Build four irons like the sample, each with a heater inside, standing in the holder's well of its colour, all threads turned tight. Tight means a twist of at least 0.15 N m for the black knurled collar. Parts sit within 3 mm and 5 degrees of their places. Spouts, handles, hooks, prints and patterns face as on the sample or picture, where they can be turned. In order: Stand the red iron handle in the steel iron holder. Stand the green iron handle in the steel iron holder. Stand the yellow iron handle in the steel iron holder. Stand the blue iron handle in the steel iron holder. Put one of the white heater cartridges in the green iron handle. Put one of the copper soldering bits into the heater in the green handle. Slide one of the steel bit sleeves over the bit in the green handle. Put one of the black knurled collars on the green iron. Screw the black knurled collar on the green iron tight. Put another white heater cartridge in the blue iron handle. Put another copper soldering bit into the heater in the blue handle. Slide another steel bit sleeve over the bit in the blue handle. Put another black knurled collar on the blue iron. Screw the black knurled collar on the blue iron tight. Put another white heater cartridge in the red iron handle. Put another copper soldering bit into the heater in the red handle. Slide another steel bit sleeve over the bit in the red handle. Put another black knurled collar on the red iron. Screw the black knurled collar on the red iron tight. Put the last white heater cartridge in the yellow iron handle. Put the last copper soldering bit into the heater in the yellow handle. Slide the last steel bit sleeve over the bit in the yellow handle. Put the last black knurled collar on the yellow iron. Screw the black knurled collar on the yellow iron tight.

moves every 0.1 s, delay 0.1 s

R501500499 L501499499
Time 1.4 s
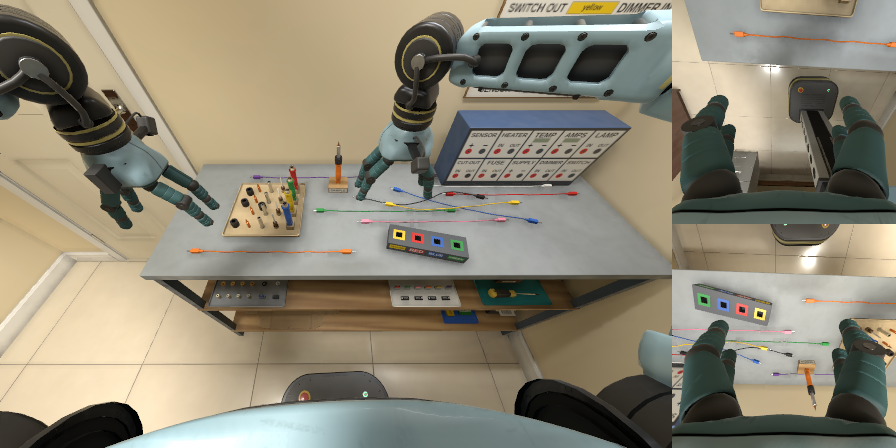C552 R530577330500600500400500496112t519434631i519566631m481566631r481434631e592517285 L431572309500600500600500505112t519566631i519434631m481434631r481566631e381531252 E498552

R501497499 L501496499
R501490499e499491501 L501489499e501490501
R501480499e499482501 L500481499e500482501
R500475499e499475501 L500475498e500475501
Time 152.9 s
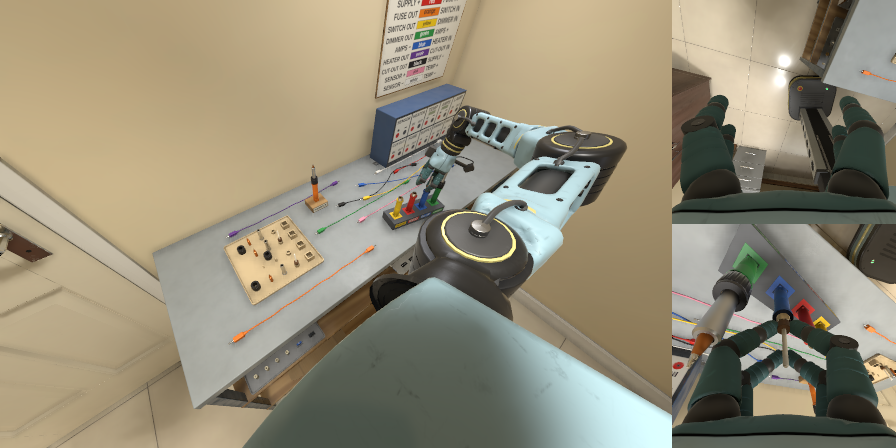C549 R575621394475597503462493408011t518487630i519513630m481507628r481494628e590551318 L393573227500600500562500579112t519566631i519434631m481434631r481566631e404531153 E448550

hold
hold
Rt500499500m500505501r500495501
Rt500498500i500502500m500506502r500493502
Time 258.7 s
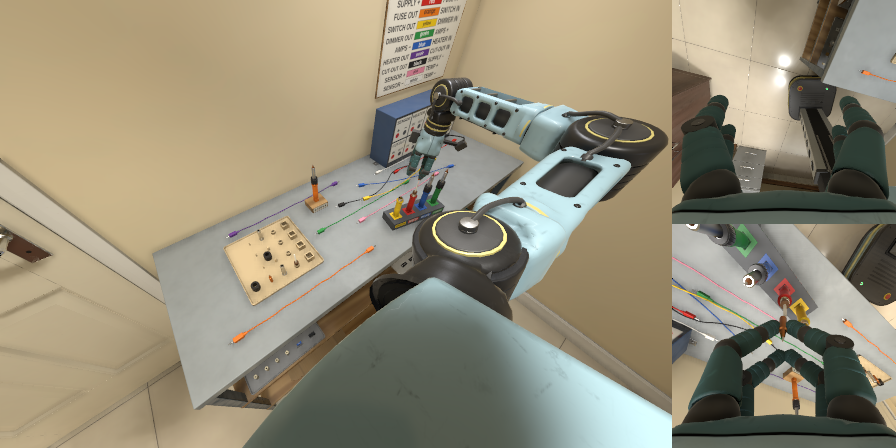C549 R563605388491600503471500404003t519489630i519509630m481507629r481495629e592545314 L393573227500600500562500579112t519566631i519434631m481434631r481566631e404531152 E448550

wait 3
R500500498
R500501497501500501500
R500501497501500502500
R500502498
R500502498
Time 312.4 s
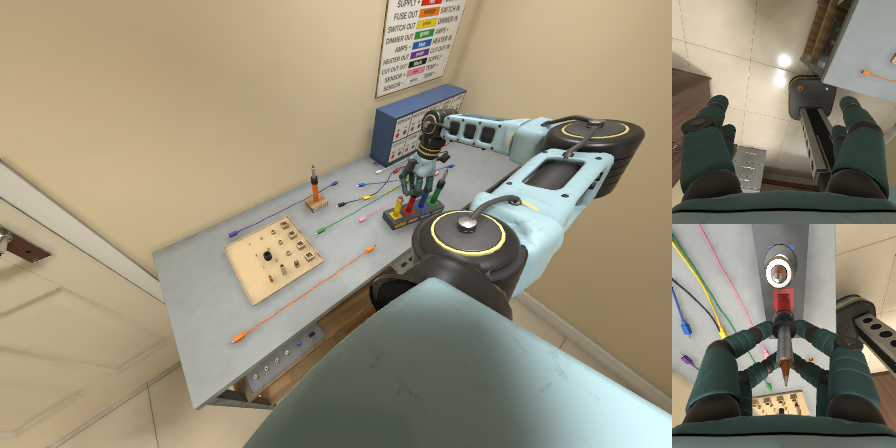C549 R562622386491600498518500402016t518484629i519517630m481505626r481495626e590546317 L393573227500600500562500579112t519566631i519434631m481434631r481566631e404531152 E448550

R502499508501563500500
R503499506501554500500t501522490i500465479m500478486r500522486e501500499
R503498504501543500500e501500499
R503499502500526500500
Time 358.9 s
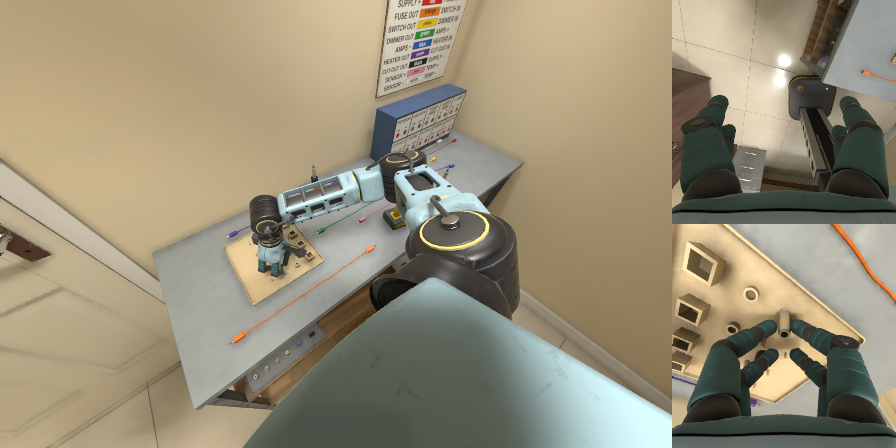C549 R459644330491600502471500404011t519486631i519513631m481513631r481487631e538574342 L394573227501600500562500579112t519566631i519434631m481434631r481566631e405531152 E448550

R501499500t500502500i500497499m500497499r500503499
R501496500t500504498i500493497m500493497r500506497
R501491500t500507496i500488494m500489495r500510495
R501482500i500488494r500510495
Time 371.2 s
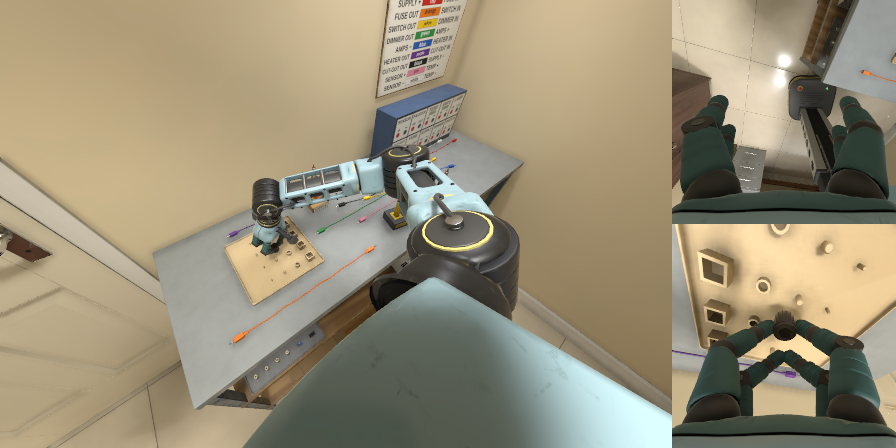C549 R456638348478597512453500412017t519485630i519518631m481506628r481495628e545568343 L394573227501600500562500579112t519566631i519434631m481434631r481566631e405531152 E448550

R557470518499482500500
R558471519500481500500
R558472519500481499500
R559472519500481499500
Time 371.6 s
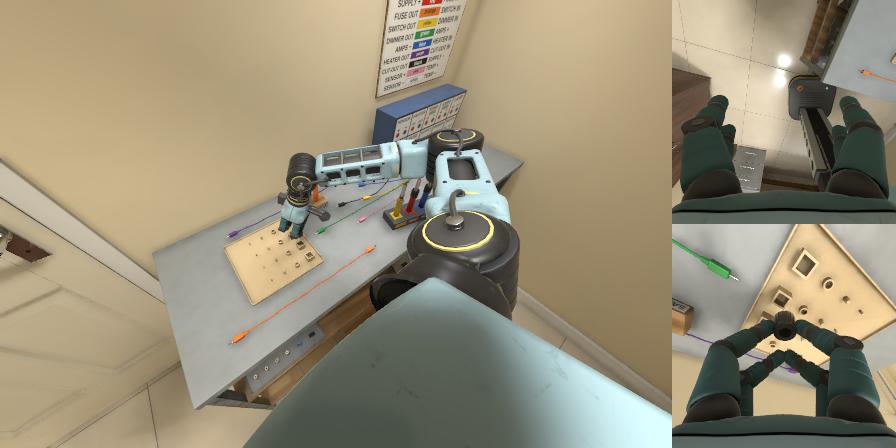C549 R475627355475597507474500404017t519485630i519518631m481506628r481495628e565558338 L394573227501600500562500579112t519566631i519434631m481434631r481566631e405531152 E448550

R559473519500481499500
R560473519500481500500
R560474519499481500500
R560474519499481499500e528484474
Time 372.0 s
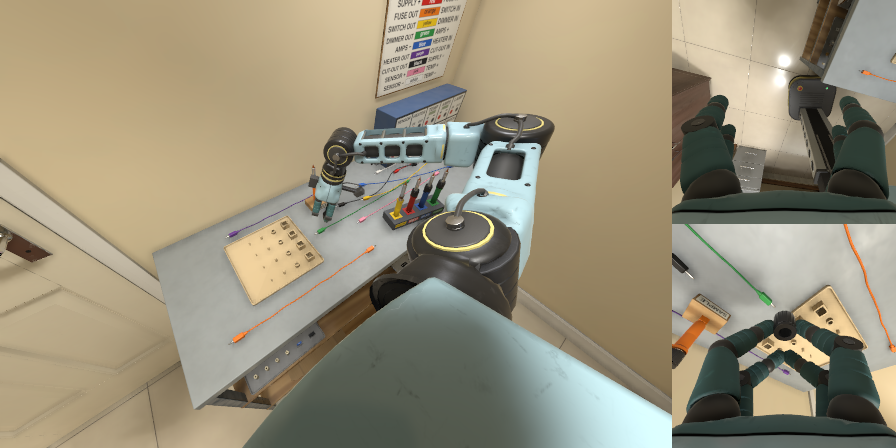C549 R496618362475597501497500400017t519485630i519518631m481506628r481495628e580548328 L394573227501600500562500579112t519566631i519434631m481434631r481566631e404531152 E448550

R560475519500481499500e524489475
R560475519500481500500
R560476519500481500500
R560477519500482500500
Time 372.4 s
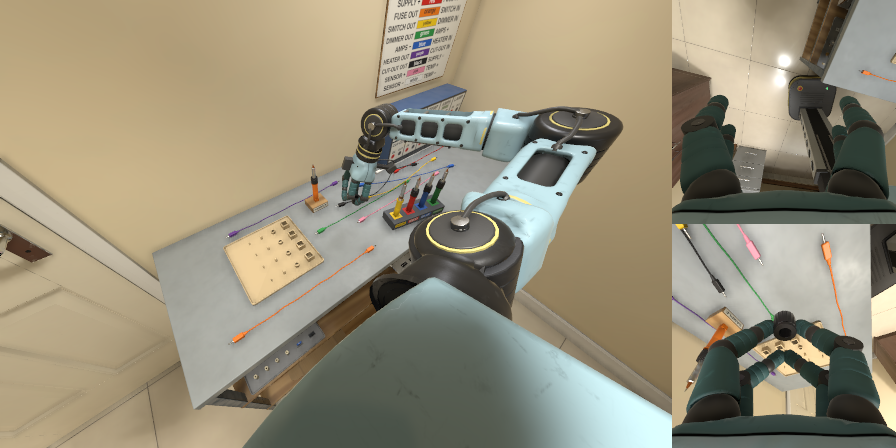C549 R518609369475597495520500402017t519485630i519518631m481506628r481495628e588544319 L393573227501600500562500579112t519566631i519434631m481434631r481566631e404531152 E448550

R558479518500483499500
R555481516500484499500
R548485515500485499500
R542488512500487499500e502503498
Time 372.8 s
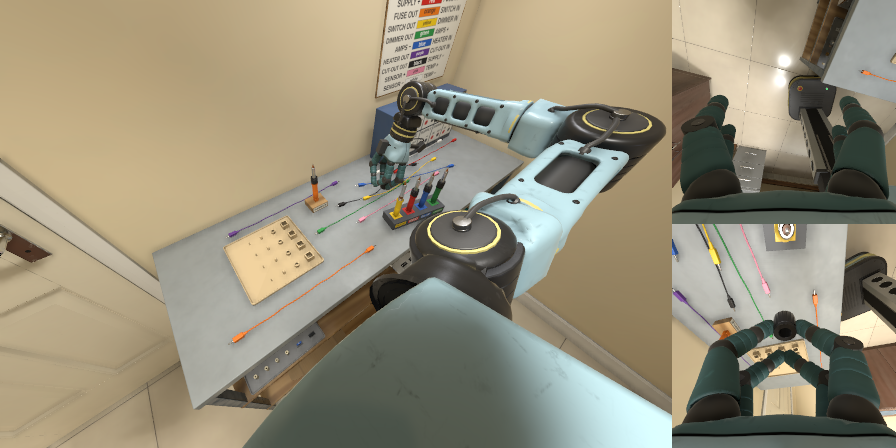C549 R540601376477597489543500410017t519485630i519518631m481506628r481495628e591543315 L393573227500600500562500579112t519566631i519434631m481434631r481566631e404531152 E448550

R534493510500490499500
R527497508500493500500
R517502505
R508505502
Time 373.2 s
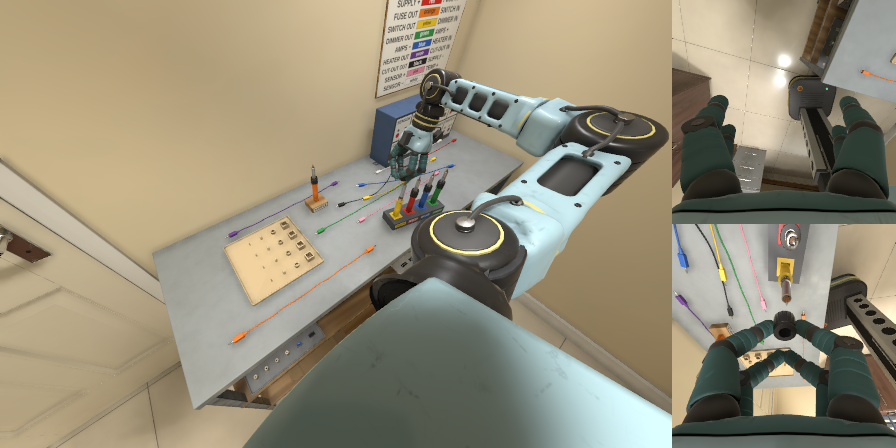C549 R550599379478597487551500414017t519485630i519518631m481506628r481495628e591544315 L393573227500600500562500579112t519566631i519434631m481434631r481566631e404531152 E448550

hold
R501502499500500499500
hold
R500499498
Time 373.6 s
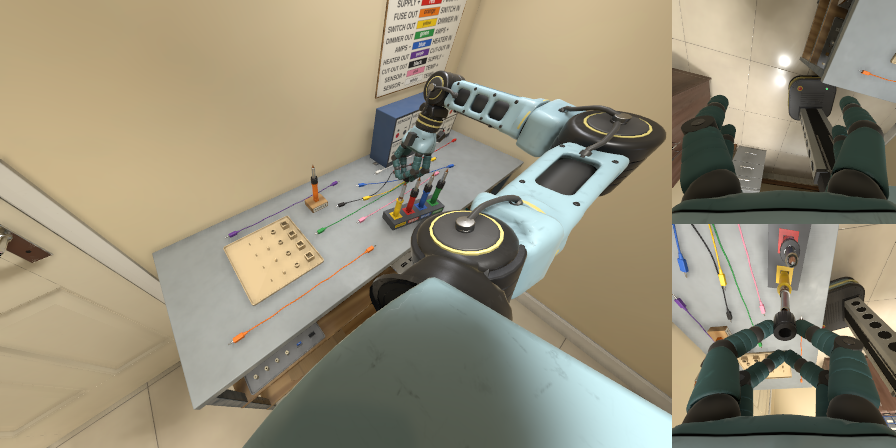C549 R551601379479597487552500414017t519485630i519518631m481506628r481495628e591544315 L393573227500600500562500579112t519566631i519434631m481434631r481566631e404531152 E448550

hold
hold
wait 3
Rt500514495i500475489r500512493
hold
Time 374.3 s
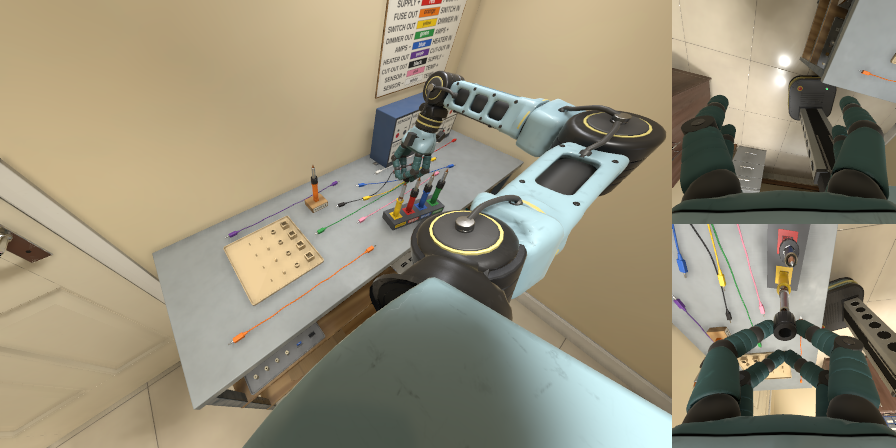C549 R551601379479597487552499414017t519484631i519518631m481506628r481495628e591544315 L393573227500600500562500579112t519566631i519434631m481434631r481566631e404531152 E448550

R500499498
hold
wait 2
R500500498
R500501498499500499500
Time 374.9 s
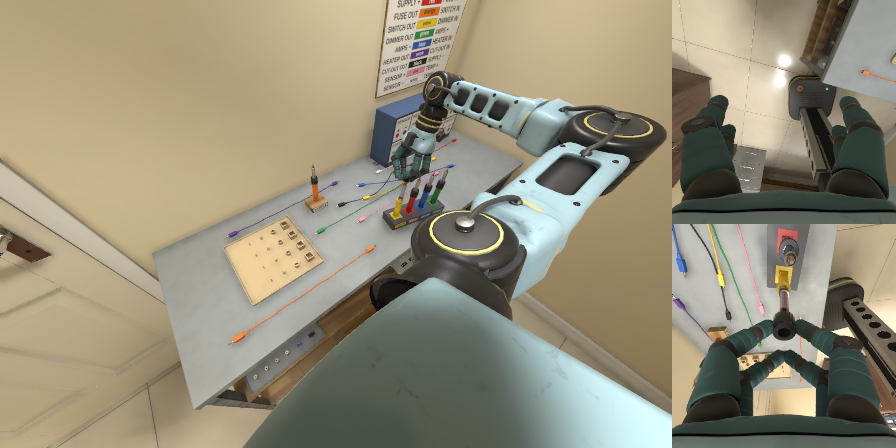C549 R551601379479597487552499414017t519484631i519517631m481506628r481495628e591544315 L393573227500600500562500579112t519566631i519434631m481434631r481566631e404531152 E448550

R500503498
R500505498
R500508499
R501510499
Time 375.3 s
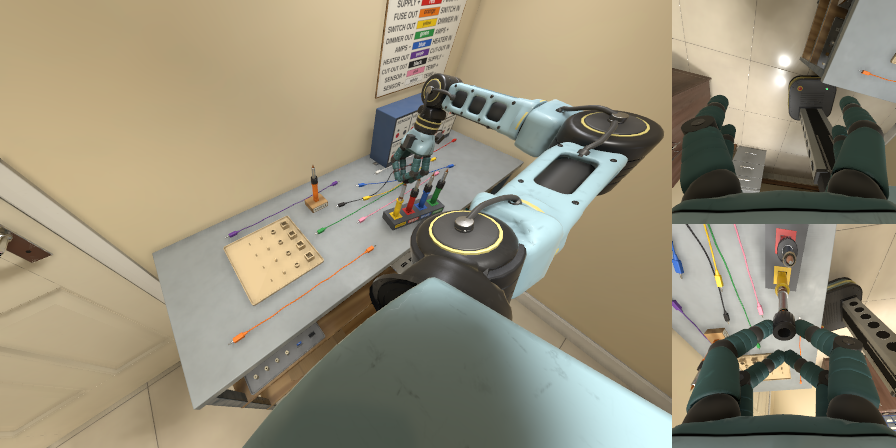C549 R551603379480597486552498414017t519484631i519517631m481506628r481495628e590544316 L393573227500600500562500579112t519566631i519434631m481434631r481566631e404531152 E448550

R501511499
R500511498
R500509498
R500509499
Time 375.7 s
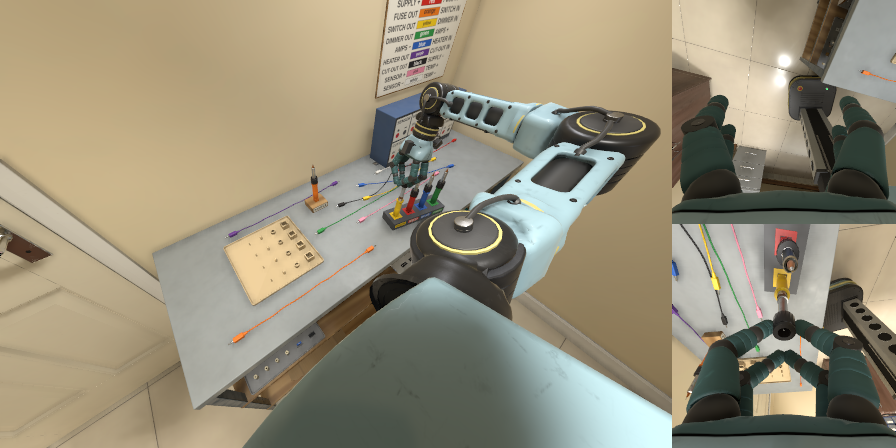C549 R551607379480597486552498414017t519484631i519517631m481506628r481495628e590544316 L393573227500600500562500579112t519566631i519434631m481434631r481566631e404531152 E448550

R500507499
R500506499
R500505499
R501505499
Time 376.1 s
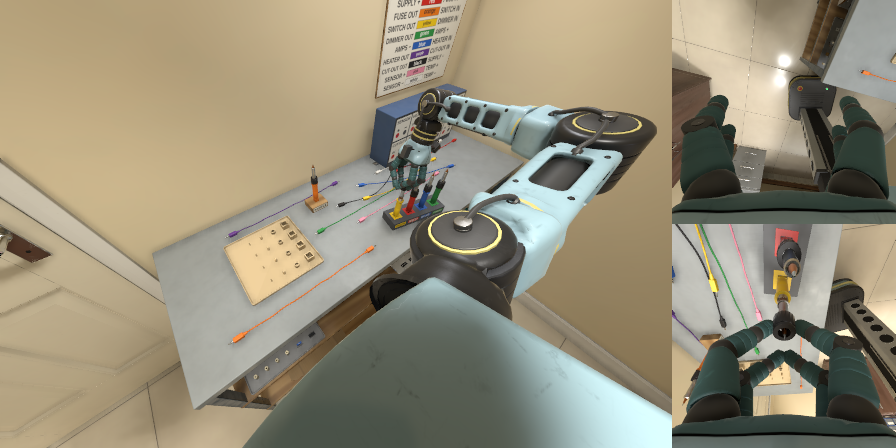C549 R551610379480597486552498414017t519484631i519517631m481506628r481495628e590544316 L393573227500600500562500579112t519566631i519434631m481434631r481566631e404531152 E448550

R501504499
R500504499
hold
hold
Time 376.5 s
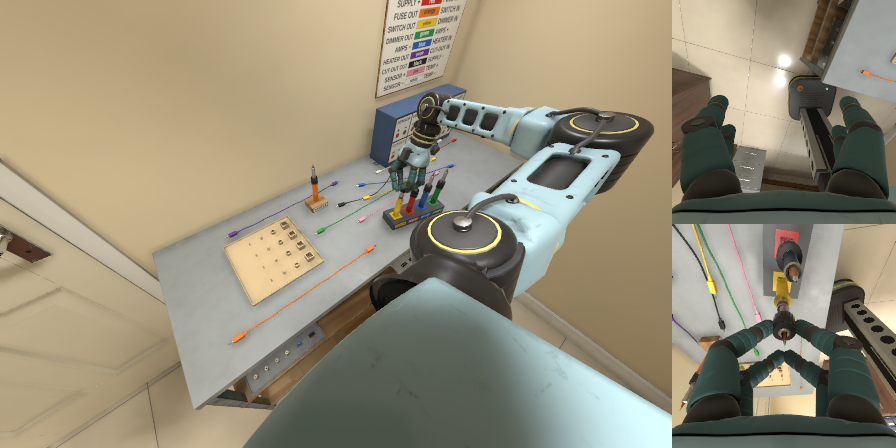C549 R551612379480597486552498414017t519484631i519517631m481506628r481495628e590544317 L393573227500600500562500579112t519566631i519434631m481434631r481566631e404531152 E448550

R501499498
hold
hold
R500502499
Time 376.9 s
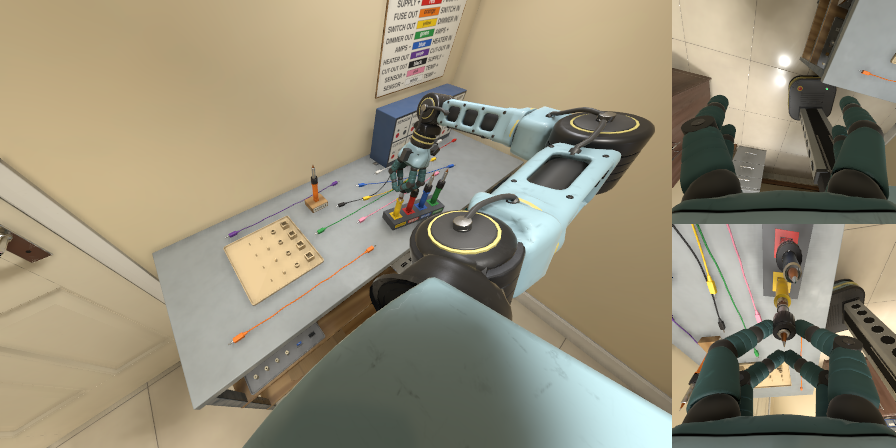C549 R551612379480597486552498414017t519484631i519517631m481506628r481495628e590544317 L393573227500600500562500579112t519566631i519434631m481434631r481566631e404531152 E448550

R500506499
R500510499
R500513499
R500514499
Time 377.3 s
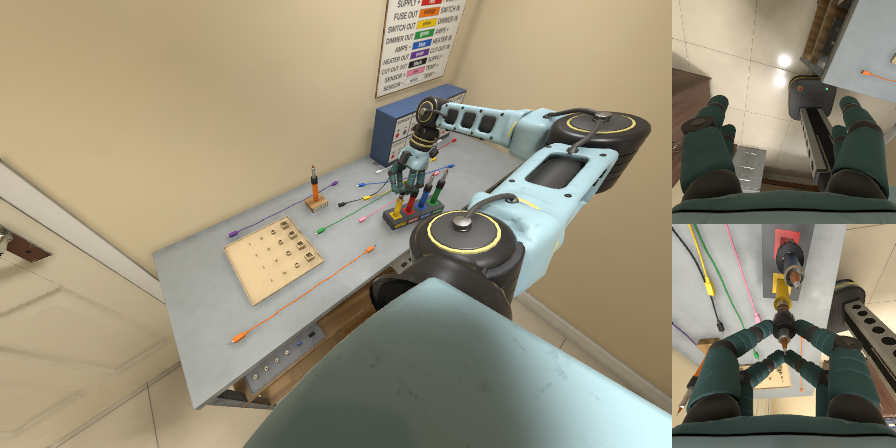C549 R551615379480597486552498414017t519484631i519517631m481506628r481495628e589545317 L393573227500600500562500579112t519566631i519434631m481434631r481566631e404531152 E448550

R500514498
R501513498
R500510499
R500506499
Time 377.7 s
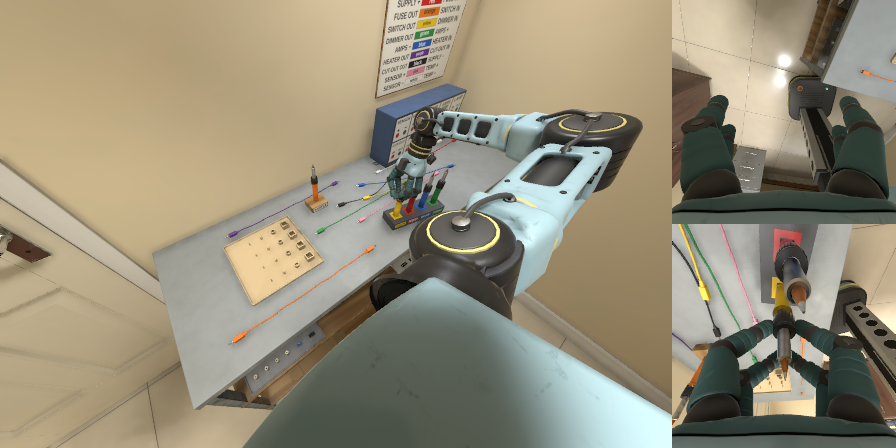C549 R551620379480597486552498414017t519484631i519517631m481506628r481495628e589545318 L393573227500600500562500579112t519566631i519434631m481434631r481566631e404531152 E448550

hold
hold
hold
hold
R500500500500510500500t500508498i500487495m500494497r500506497
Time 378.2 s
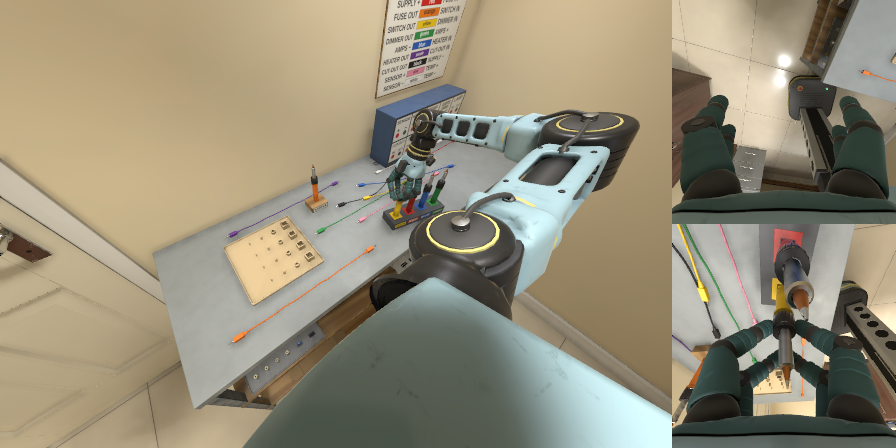C549 R551621379480597486552498414017t519484631i519517631m481506628r481495628e589545319 L393573227500600500562500579112t519566631i519434631m481434631r481566631e404531153 E448550

R500500502500522500500t500499500i500499500m500501500r500501500e504501495
R499500503500536501500t500501500m500499500r500501500
R499500504500546501500i500499500m500499500r500501500
R500500505500552500500
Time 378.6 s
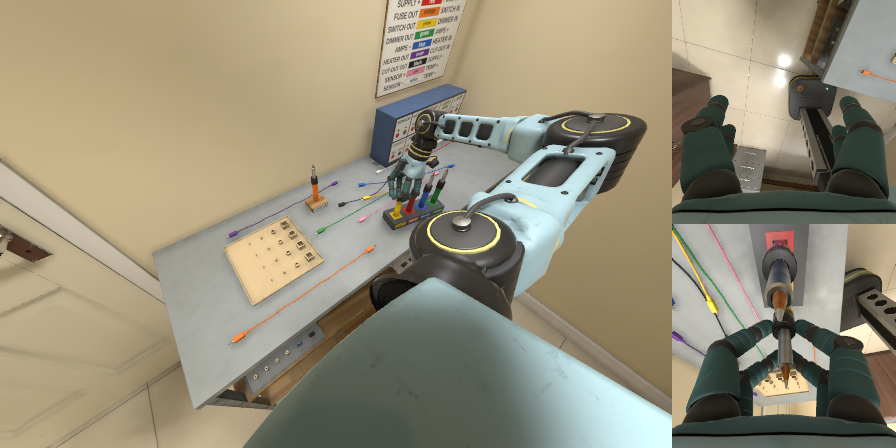C549 R551620380476597493524498403020t519482631i519518631m481507628r481494628e591544316 L393573227500600500562500579112t519566631i519434631m481434631r481566631e404531152 E448550

R501500505500552500500
R501500504500545500500e505492490
R502499503500535501500t500496499i500504499m500504499r500495499e503495494
R501499501501520500500t500493499i500506499m500511501r500488501
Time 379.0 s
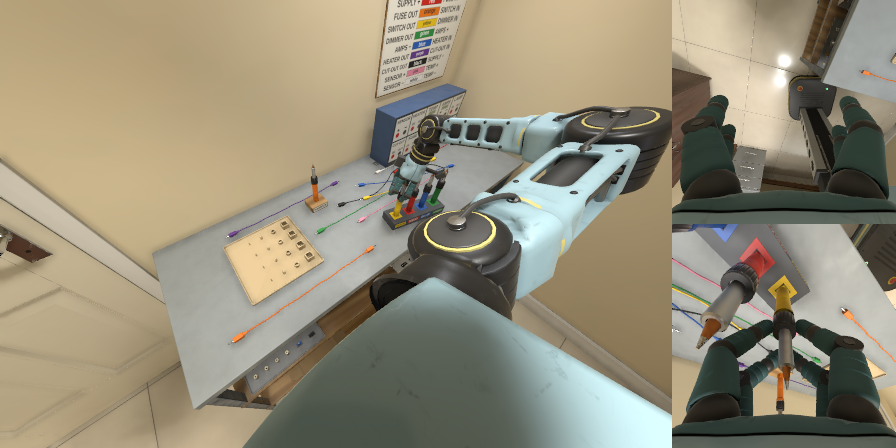C549 R551621383477597507464498407020t519482631i519519631m481507629r481493629e592541312 L393573227500600500562500579112t519566631i519434631m481434631r481566631e404531153 E448550

Rt500493499i500507499m500512502r500487502
R500499499t500498500i500502500m500511502r500489502
R500499499501498500500m500507502
R500500498501488499500i500498500r500496501
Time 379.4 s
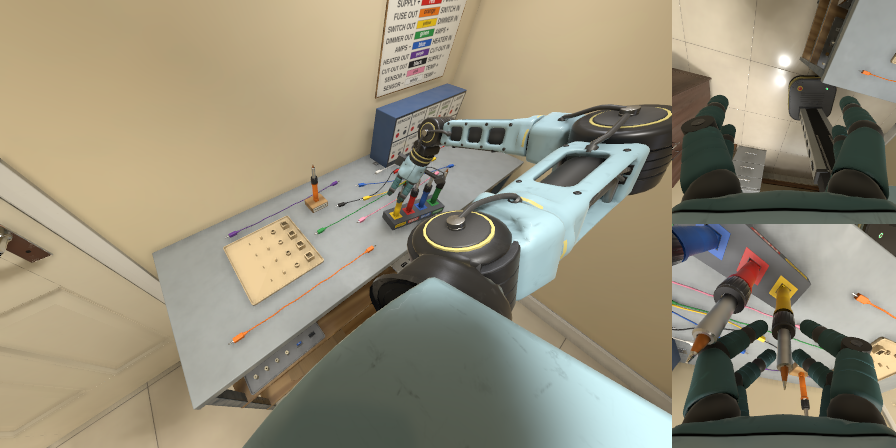C549 R551621383478597511453499412032t519476631i519524631m481519630r481481630e592540312 L393573227500600500562500579112t519566631i519434631m481434631r481566631e404531152 E448550

R499500496500475498500
R498500494499460497500
R498500492499449496500m500501500e494510512
R499500491500443496500e494509511
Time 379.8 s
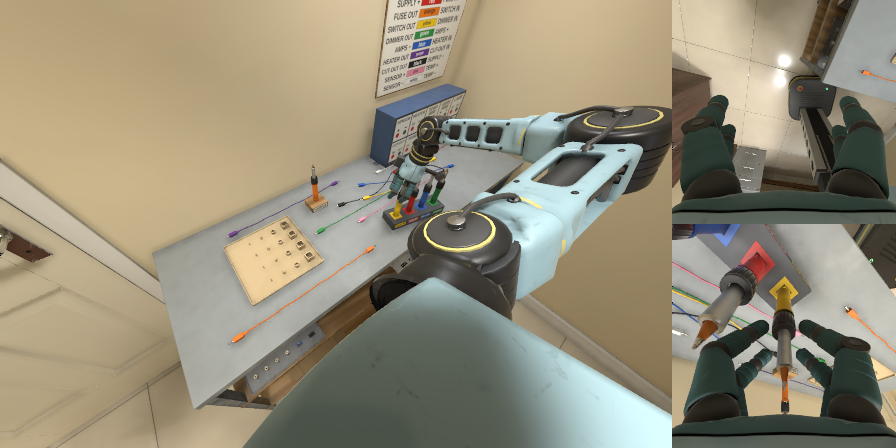C549 R550621382478598503486500401030t519477631i519523631m481522631r481478631e591542315 L393573227500600500562500579112t519566631i519434631m481434631r481566631e404531153 E448550

R501500491501441496500e494507510
R502499491502441496500e495506508
R504500491503441496500
R505500492503440496500
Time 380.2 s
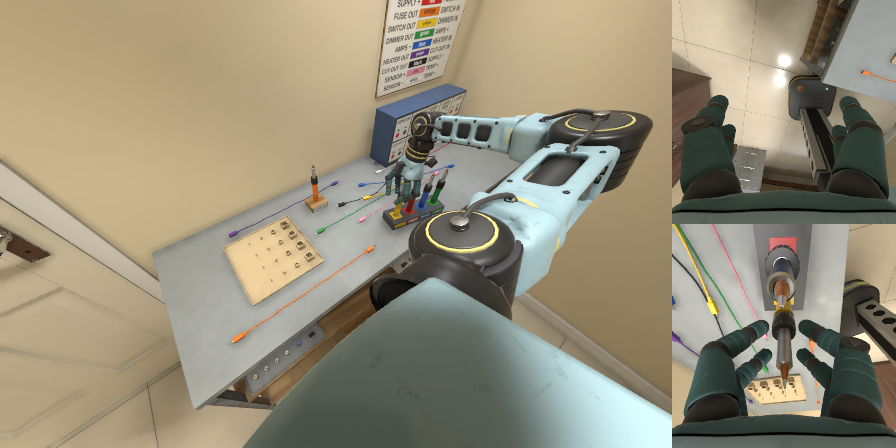C549 R551621379486599491556500417030t519477631i519523631m481523631r481478631e589545317 L393573227500600500562500579112t519566631i519434631m481434631r481566631e404531152 E448550

R506500493504442497500
R506499495503450498500
R505499497503461499500t500504500i500496500m500495500r500505500
R504500498502475500500
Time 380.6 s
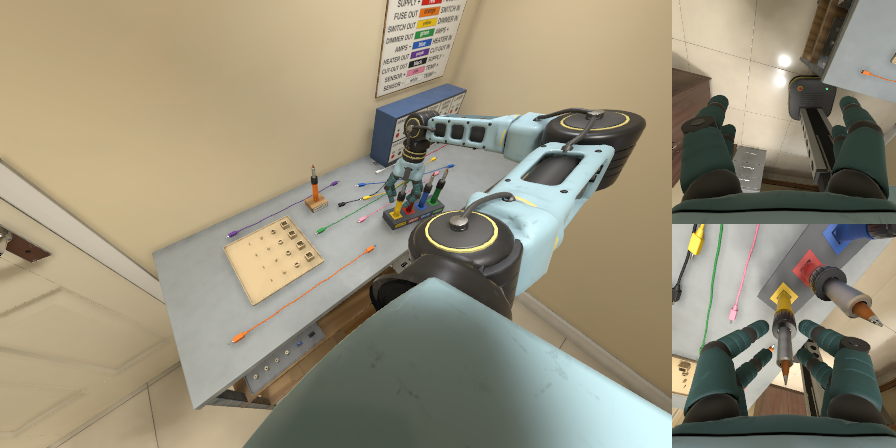C549 R553621377497599489596500472029t519477631i519523631m481522631r481478631e589544318 L393573227500600500562500579112t519566631i519434631m481434631r481566631e404531152 E448550

R502500498501487500500t500504500i500496500m500495500
Rt500504500i500496500m500495500r500504500
R500499499500501500500t500504500i500496500
R498499500500513500500t500504499i500492498m500492498r500508498
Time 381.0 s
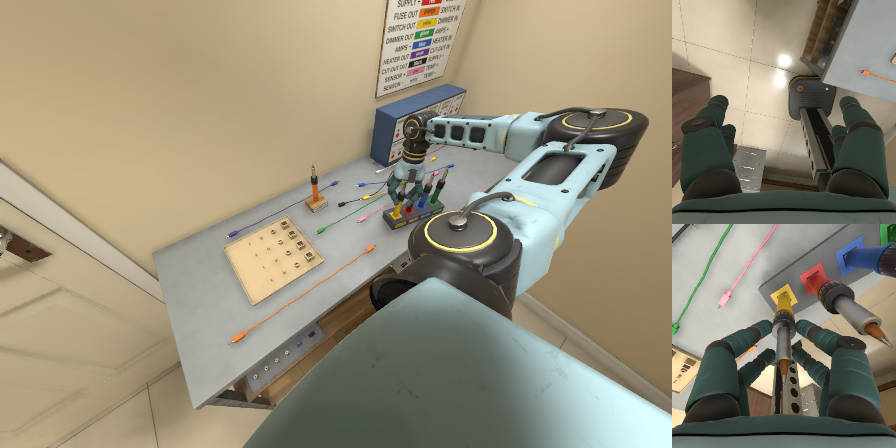C549 R554621376499599490599500488021t519482631i519519631m481516631r481484631e589544318 L393573227500600500562500579112t519566631i519434631m481434631r481566631e404531152 E448550

R497499500500527500500t500515493i500476489m500478489r500522489e500503501
R494499501500544500500t500523488i500464479m500467479r500533479
R493499503500556500500t500521490i500468482m500476485r500524485
R493499505500563500500t500520491i500468483m500481488r500520488
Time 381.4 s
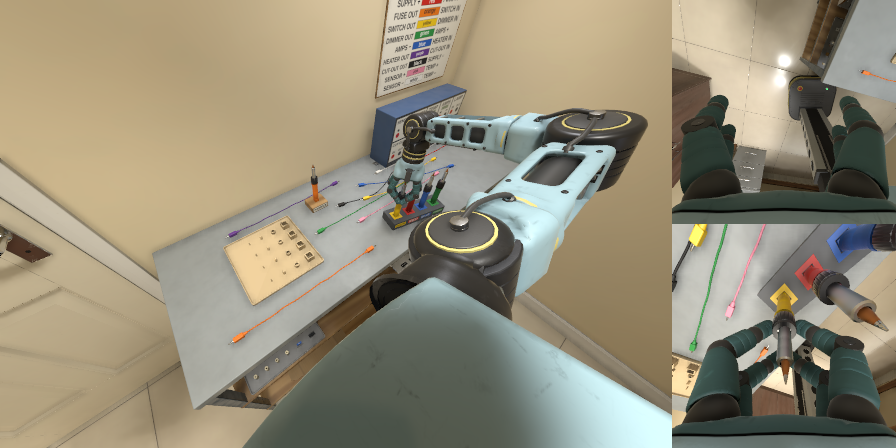C549 R552622377495599491588500452017t518484630i519517631m481505627r481495626e589544317 L393573227500600500562500579112t519566631i519434631m481434631r481566631e404531152 E448550

R494499507501566500500t500518492i500470484m500482489r500518489e502499497
R496499508501567500500i500470485m500483490r500518490e502499497
R498499508500567500500t500517493i500471486m500483491r500517491e501498498
R500499508500566500500e500496499
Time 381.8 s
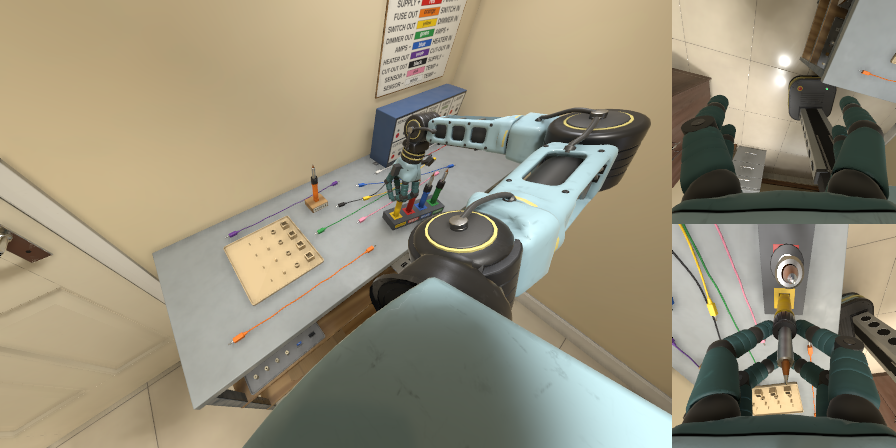C549 R550622380490600498524500403017t518484630i519517631m481505627r481495627e590543317 L393573227500600500562500579112t519566631i519434631m481434631r481566631e404531152 E448550

R502499508500564500500e500496499
R503499506500556500500t500516493i500473487m500484491r500516491e500499500
R503499505500544500500t500512495i500479491m500488494r500512494
R502499502500526500500t500504499i500493498m500496498r500504498
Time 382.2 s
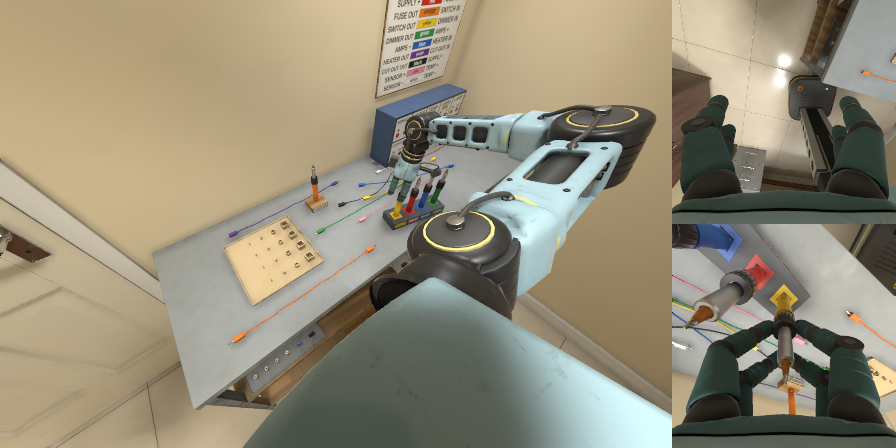C549 R551622383491600504451499413017t518484630i519517631m481505627r481495627e590543317 L393573227500600500562500579112t519566631i519434631m481434631r481566631e404531152 E448550

R501499500501510500500t500499500i500501500m500501500r500499500
Rt500497500i500503500m500503500r500497500
R500499498500497500500t500496500i500505500m500504500r500496500
R499499497500487500500
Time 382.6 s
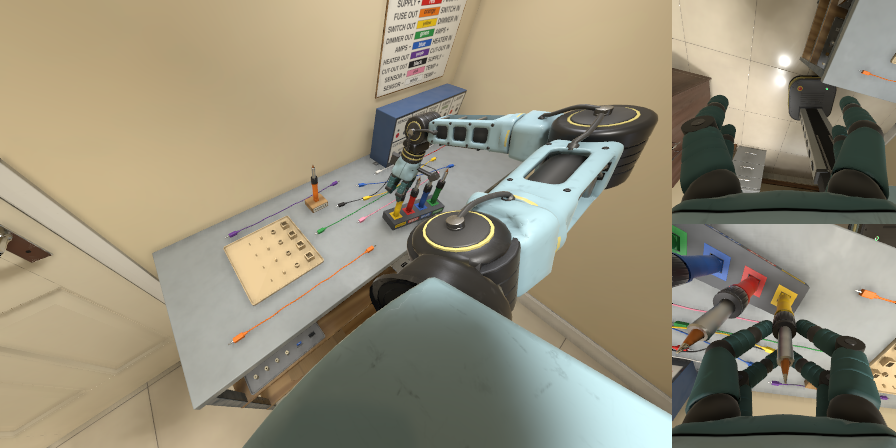C549 R551622384492599506439500421023t518481630i519520631m481508628r481492628e590542317 L393573227500600500562500579112t519566631i519434631m481434631r481566631e404531152 E448550

R498499496500474500500i500501500m500507501r500493501
R498499493500457500500m500509502r500491502
R498499491500445500500t500499500m500510502r500490502
R499499489500438500500m500508502r500492502e500504501
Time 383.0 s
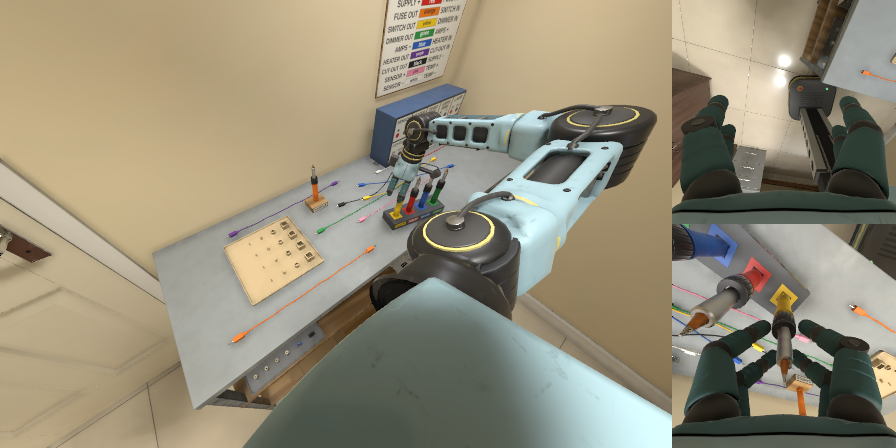C549 R550622382490600503472500404027t518479630i519522631m481515629r481485629e589542317 L393573227500600500562500579112t519566631i519434631m481434631r481566631e404531152 E448550

R500499489500435500500t500499501i500501500e500505501
R503499490500435500500m500503501r500497501e500505501
R505499490500435500500r500498501e500504501
R506499492500435500500
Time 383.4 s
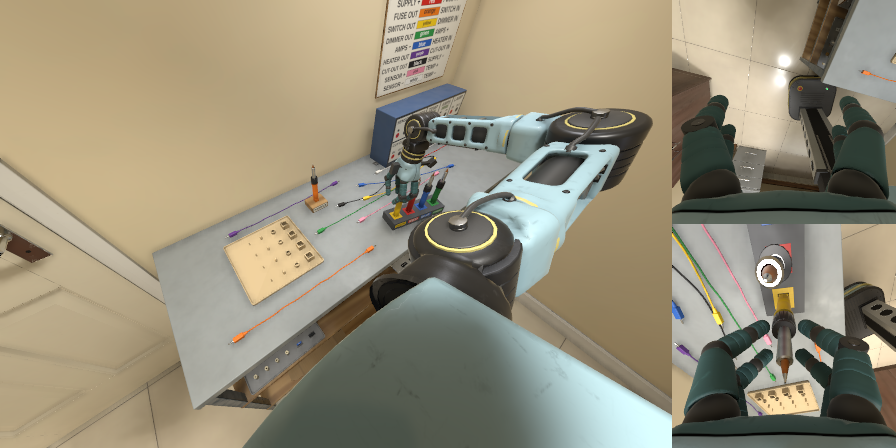C549 R551621379492600495550500413029t518478631i519523631m481521631r481479630e590544317 L393573227500600500562500579112t519566631i519434631m481434631r481566631e404531152 E448550

R507499493500436500500
R507499495500445500500
R506499496500457500500t500506500i500495500m500496500r500505500
R504499497500473500500
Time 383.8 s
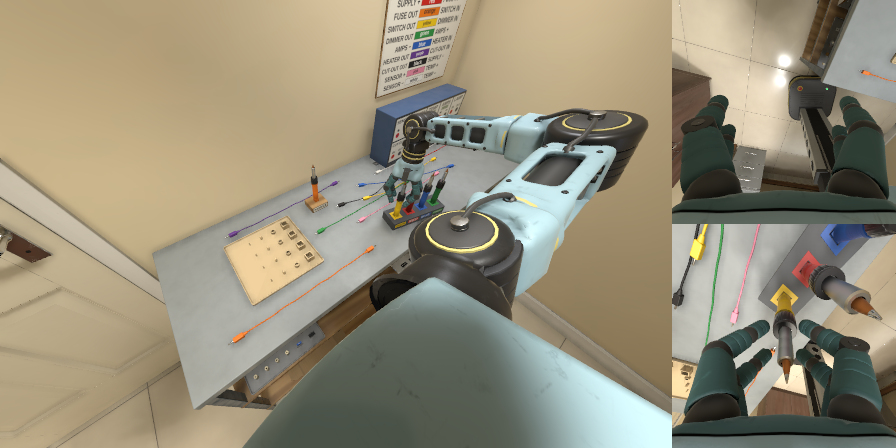C549 R553621377497600490596500470029t518478631i519523631m481522631r481478631e589544317 L393573227500600500562500579112t519566631i519434631m481434631r481566631e404531152 E448550

R503499498500486500500t500506500i500495500m500496500r500505500
Ri500495500m500496500r500504500
R500500499500501500500t500506497i500491497m500493497r500508497
R498500500500513500500t500516493i500477490m500479491r500522490
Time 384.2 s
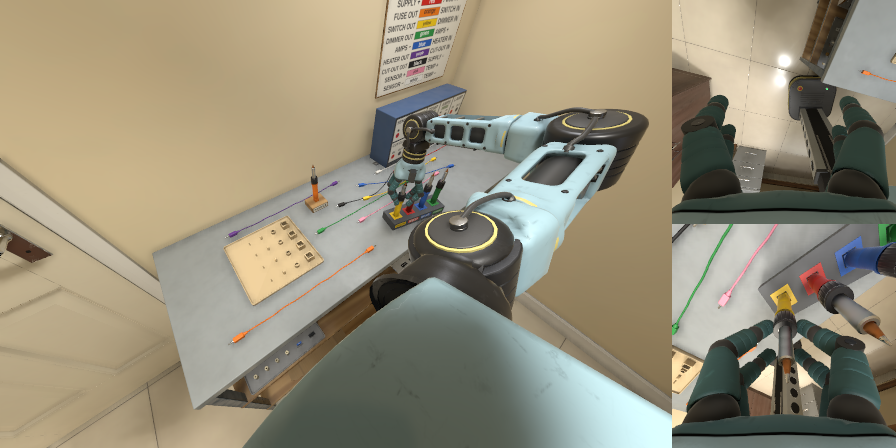C549 R554621376499599490599500488020t518483632i519519631m481517631r481484631e589544318 L393573227500600500562500579112t519566631i519434631m481434631r481566631e404531152 E448550

R496500500500527500500t500522489i500468482m500471484r500529483e500504501
R494499502500544500500t500519491i500471485m500480489r500520489
R493499503500556500500t500518492i500472487m500486493r500514493
R494499505501563500500t500517493i500474488m500488494r500512494
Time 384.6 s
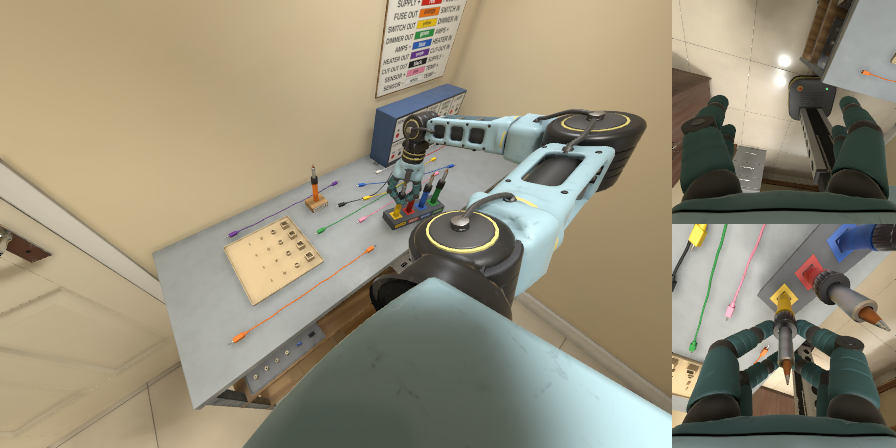C549 R552622377496599491588499452016t518485630i519518631m481506626r481495626e589544318 L393573227500600500562500579112t519566631i519434631m481434631r481566631e404531152 E448550

R495499506501566500500t500516494i500475489m500489495r500511495
R496499507501566500500t500515494i500476490m500490495r500510495e502499497
R498499508500566500500i500478491m500491496r500509496
R500499509500566500500t501514495i500479491m500492496r500508496
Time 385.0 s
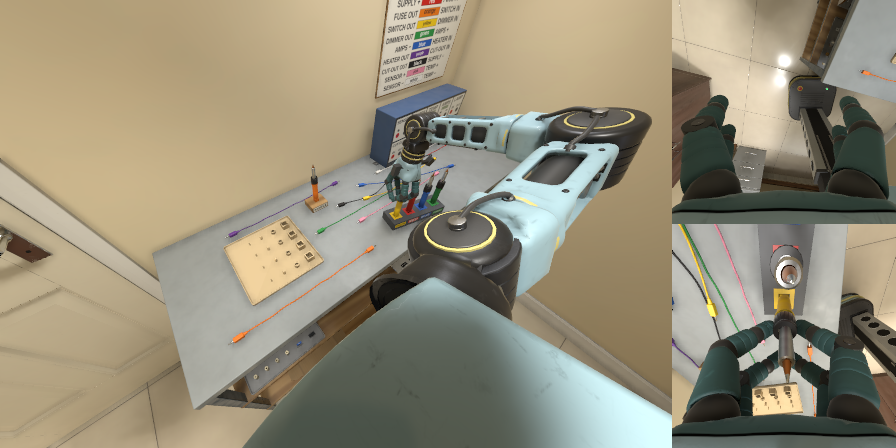C549 R550622380491600498525500403017t518485630i519518631m481506627r481495627e590544317 L393573227500600500562500579112t519566631i519434631m481434631r481566631e404531152 E448550

R502499508500565500500t501513495i500480492m500493497r500507497
R503499506500557500500t500512496i500481493m500494498r500506498
R503499504501545500500t500511496i500482493m500495498r500505498
R502499502501527500500i500483493m500496498r500504498e501501499
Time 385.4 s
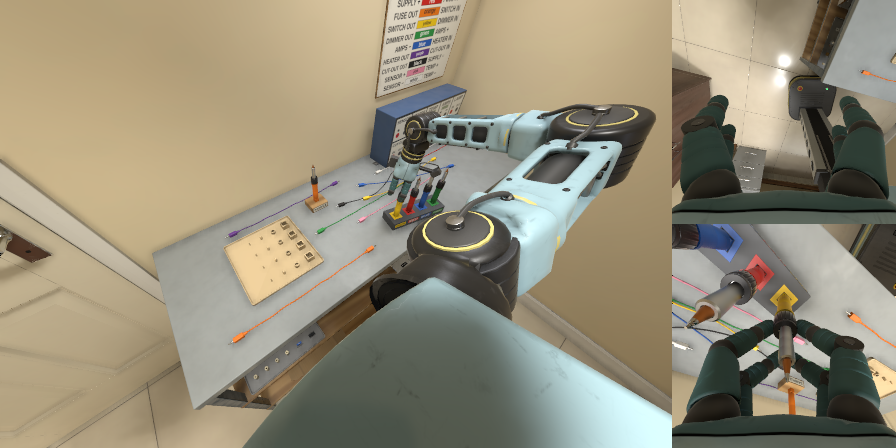C549 R551622383492600504451500413017t518485631i519518631m481507627r481494627e589542317 L393573227500600500562500579112t519566631i519434631m481434631r481566631e404531152 E448550

Rt500510496i500485494m500497498r500503498
Rt500509497i500486495m500498499r500502499
Rm500499499r500501499
Rm500498499r500502499
